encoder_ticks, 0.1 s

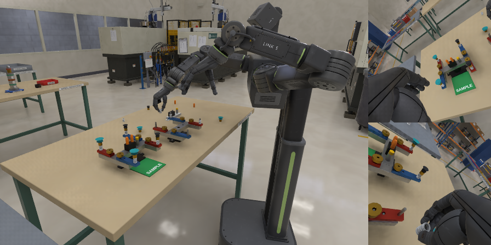R joints 103 7 -113 82 76 -42 52, 577 97 154, 2 1 -100, 82 57 3, 6, tips 13 30 104, 20 50 105, 5 46 105, -8 36 47, -18 35 43. L joints 68 122 -43 119 111 -71 5, 317 472 350, 0 0 -100, -100 0 0, 81, tips 13 10 103, 18 -89 104, 3 -89 105, -11 -90 102, -24 -88 86. Torso joints 743. Base. Camera 220 1203 521, 19 -91 -36, -98 -20 0
3223,2131,763,2977,2910,1565,2635,6,13,30,104,20,50,105,5,46,105,-8,36,47,-18,35,43,2817,3438,1555,3397,3312,1245,2106,81,13,10,103,18,-89,104,3,-89,105,-11,-90,102,-24,-88,86,743,0,0,2048

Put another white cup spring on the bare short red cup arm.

3183,2034,774,2858,2906,1568,2626,0,14,42,100,18,42,102,5,42,103,-8,36,47,-18,34,43,2817,3438,1556,3399,3313,1245,2108,81,13,10,103,18,-89,104,3,-89,105,-11,-90,102,-24,-88,86,744,0,0,2048
